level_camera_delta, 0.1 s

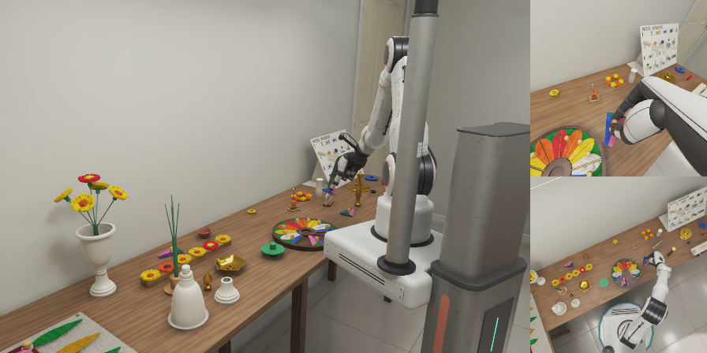R 289 514 1602, -44 90 -8, -1 8 100, 2, tips 22 48 177, 23 78 179, 9 64 89, -14 61 80, -31 59 73. Base. Camera 681, 0 29 96, 100 -1 0

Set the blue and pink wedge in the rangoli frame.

R494491497499518498498t502512496i502487496m500500500r500500500l501500500 B500500500
